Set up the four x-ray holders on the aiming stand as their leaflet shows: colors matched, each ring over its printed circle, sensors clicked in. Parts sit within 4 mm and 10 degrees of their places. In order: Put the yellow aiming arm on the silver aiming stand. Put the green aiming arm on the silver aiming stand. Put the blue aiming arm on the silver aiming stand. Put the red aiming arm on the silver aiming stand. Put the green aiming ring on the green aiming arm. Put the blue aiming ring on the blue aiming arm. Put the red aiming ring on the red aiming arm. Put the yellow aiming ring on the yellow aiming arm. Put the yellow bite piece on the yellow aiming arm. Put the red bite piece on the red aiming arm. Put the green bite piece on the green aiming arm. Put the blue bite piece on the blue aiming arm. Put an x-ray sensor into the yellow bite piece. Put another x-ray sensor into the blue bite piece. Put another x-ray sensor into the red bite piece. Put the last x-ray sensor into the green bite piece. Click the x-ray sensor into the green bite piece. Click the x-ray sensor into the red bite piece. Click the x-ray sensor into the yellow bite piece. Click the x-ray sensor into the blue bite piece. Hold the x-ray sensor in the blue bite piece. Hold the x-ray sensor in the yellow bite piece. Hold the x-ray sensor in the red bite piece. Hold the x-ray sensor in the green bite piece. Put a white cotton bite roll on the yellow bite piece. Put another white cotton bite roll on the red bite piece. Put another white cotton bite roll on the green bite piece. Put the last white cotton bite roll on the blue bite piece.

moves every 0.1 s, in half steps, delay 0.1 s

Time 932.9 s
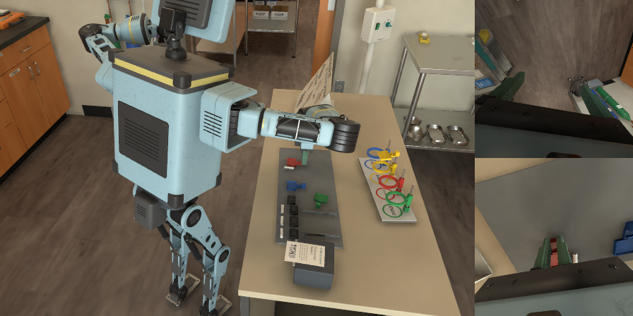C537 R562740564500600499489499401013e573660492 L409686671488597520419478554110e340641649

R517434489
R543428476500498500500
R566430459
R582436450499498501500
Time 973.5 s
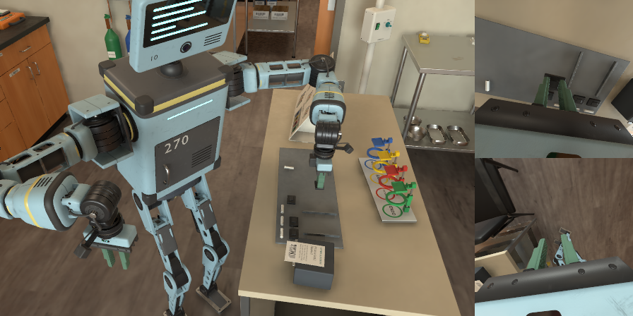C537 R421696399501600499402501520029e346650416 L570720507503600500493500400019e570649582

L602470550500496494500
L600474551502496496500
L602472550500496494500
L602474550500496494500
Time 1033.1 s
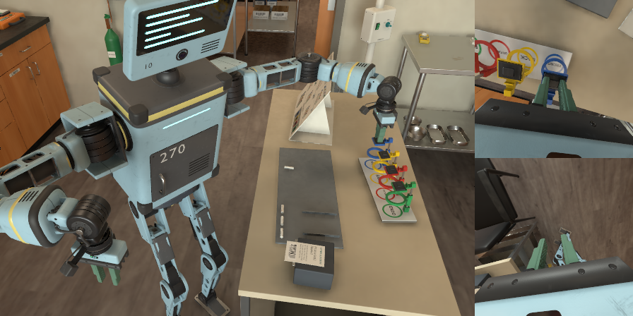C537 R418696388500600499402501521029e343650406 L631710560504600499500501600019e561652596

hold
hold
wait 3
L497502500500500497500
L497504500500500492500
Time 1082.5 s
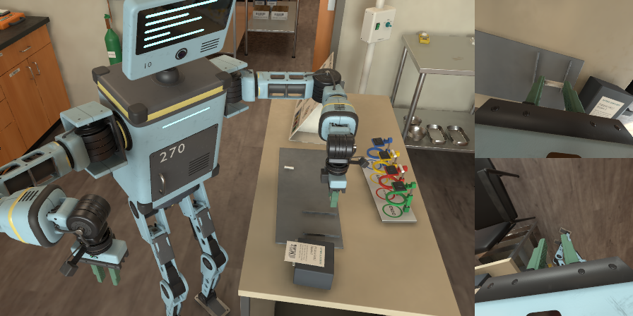C537 R418696388501600499402501521029e343650406 L575713477505600500494500400037e570650553

L612474526500496494500e501492516
L612474526499496493500e500492508
L612476526499496493500e500494500
L615478526499498493500e500494489
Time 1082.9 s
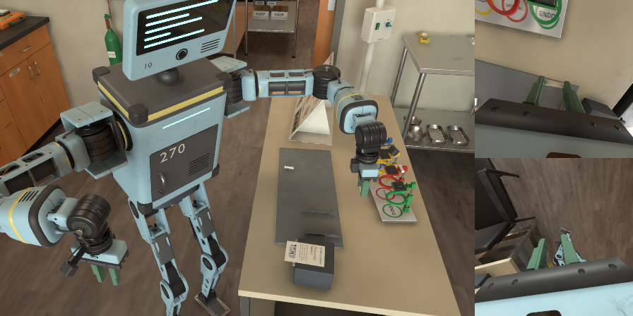C537 R418696388501600499402501521029e343650406 L599707483509600500496500400037e571648557

L615484526500498494500
L615482526500496494500
L608490524502496493500
L593498520500498492500
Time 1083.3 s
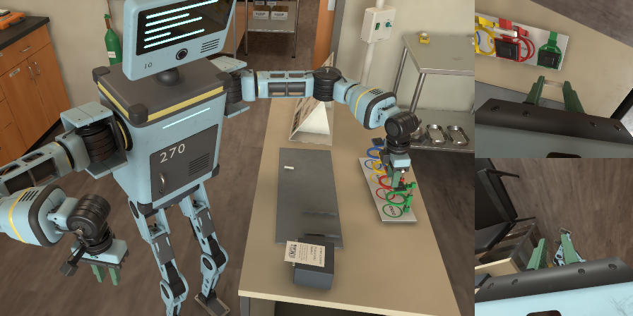C537 R418696388501600499402501521029e343650406 L621704489511599500498500400037e570647552

L573502513
L548508510
L525510504500498497500
L510508499
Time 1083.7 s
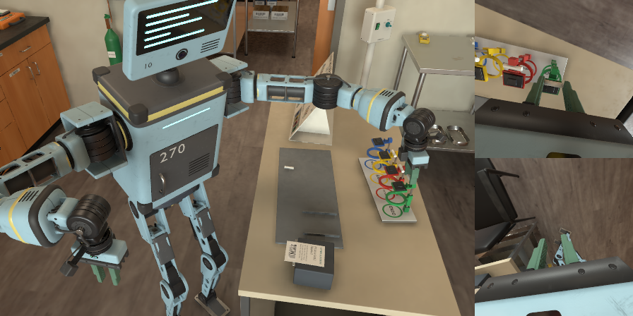C537 R418696388500600499402501521029e343650406 L637704493514599500500500400037e569649542

L504504499
hold
hold
hold
hold
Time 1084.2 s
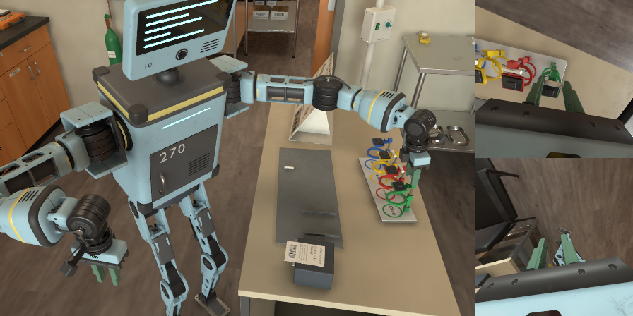C537 R418696388501600499402501521029e343650406 L638705493515599500500500400037e569650540

hold
L499506501
L499512501500502500500
L499514501
L499512501
L501512501
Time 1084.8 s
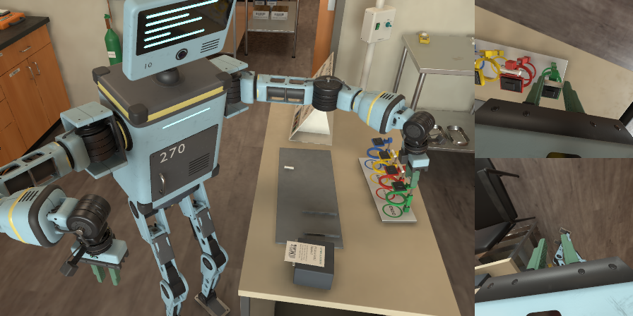C537 R418696388501600499402501521029e343650406 L638707493515599500499500400037e569651541

L503512500501500501500
L501514499
L501514499
L503512500
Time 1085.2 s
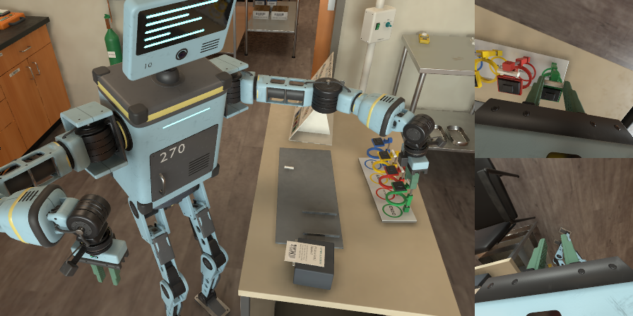C537 R418696388501600499402501521029e343650406 L638709493514599500499500400037e569652539

hold
L500502500
hold
hold
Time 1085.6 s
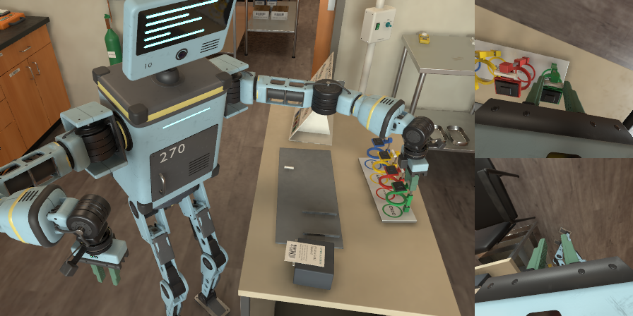C537 R418696388501600499402501521029e343650406 L638711493514599501499501400037e569653539

hold
hold
L500502500500500500513
hold
hold
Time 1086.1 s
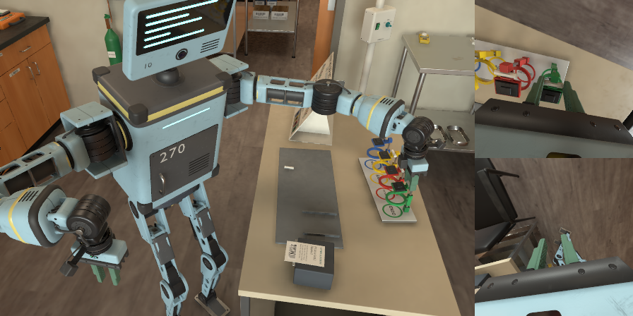C537 R418696388501600499402501521029e343650406 L638711493514599501499501400041e569653539

hold
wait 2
L500488500
L500474500
L500460500
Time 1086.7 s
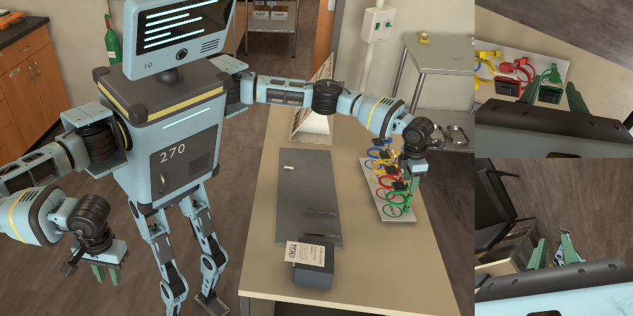C537 R418696388500600499402501521029e343650406 L638711493514599501499501400050e569653539

L500456500
L500464500
L500478500e500482500
L500490500e499488501
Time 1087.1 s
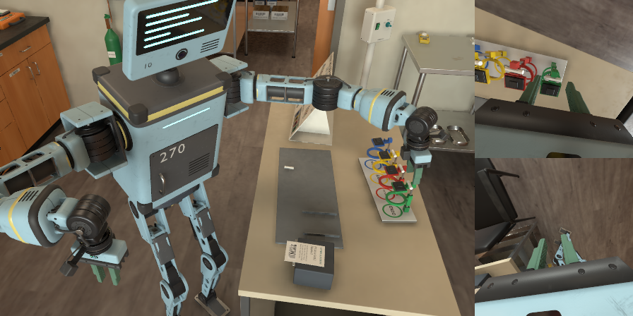C537 R418696388501600499402501521029e343650406 L638702493514599500499500400050e569649539

hold
hold
hold
B500500501
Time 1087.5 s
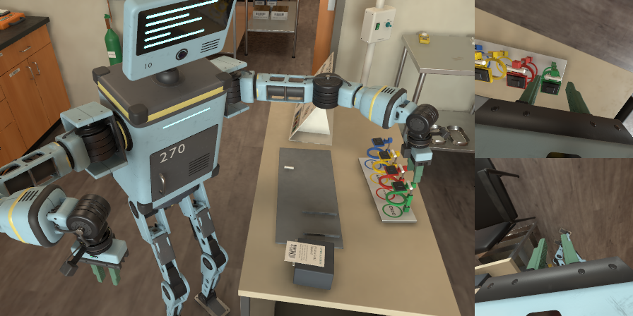C537 R418696388501600499402501521029e343650406 L638701493514599500499500400050e569647539

B500500510
B499500527
B499500545
B499501556
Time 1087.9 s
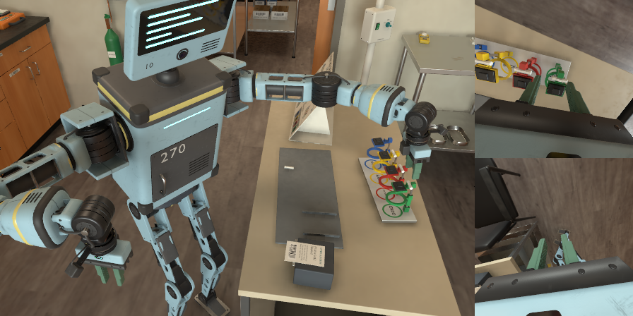C537 R423696387501600499402501518029e347650403 L639701500514599501503501400050e568647544

B499501561
B499500558
B500500548
B500500533
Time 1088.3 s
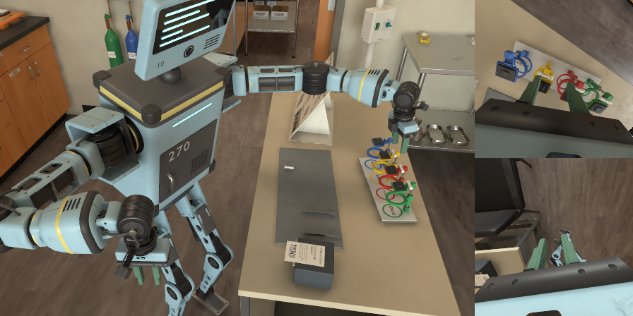C537 R446696388501600499400501500029e368650389 L639701537514599503520500402050e561647567

B500500514
hold
hold
hold
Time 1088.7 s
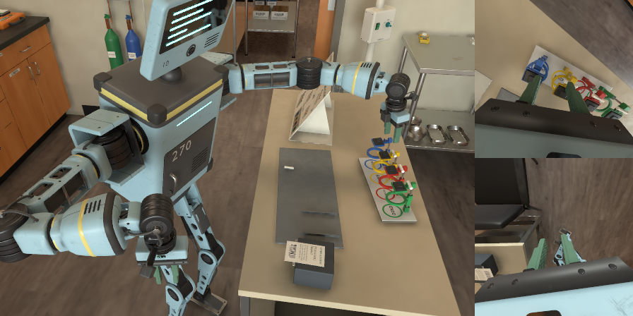C537 R454696389501600499400501494029e376650386 L638701549513599504526500403050e558647574

hold
hold
L487496501500496500500
L472494502499490501500
